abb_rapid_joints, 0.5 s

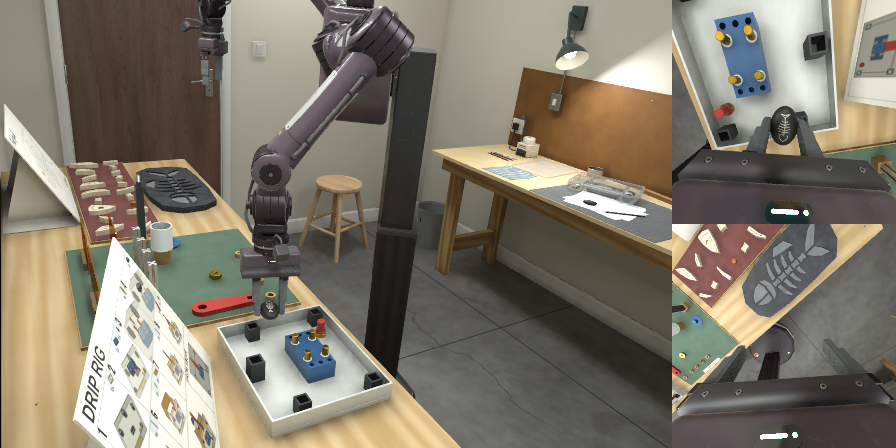R joints 134 31 -128 97 -73 35 149, 504 -182 393, 0 0 -100, 0 -100 0, 110. L joints 60 115 -113 107 -39 -8 10, 135 577 83, -4 11 -99, 94 35 0, 37. Torso joints 893. Base. Camera -58 1468 655, 8 -92 -39, -99 -12 8
T_ROB_R: MoveAbsJ [134.3,30.6,-128.2,97.4,-72.9,35.2,149.4], vmax, fine, tool0;
T_ROB_R: g_MoveTo 110.0;
T_ROB_L: MoveAbsJ [60.0,114.7,-113.2,107.1,-39.1,-8.3,9.6], vmax, fine, tool0;
T_ROB_L: g_MoveTo 36.7;
Set_torso [893.1];
Set_base [0.0,0.0,0.0];

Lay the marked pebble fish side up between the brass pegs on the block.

T_ROB_R: MoveAbsJ [134.2,30.5,-128.3,97.2,-72.8,35.2,149.3], vmax, fine, tool0;
T_ROB_L: MoveAbsJ [60.6,121.1,-119.6,98.4,-35.0,1.0,12.1], vmax, fine, tool0;
T_ROB_L: g_MoveTo 0.0;
Set_base [0.0,-0.1,0.0];
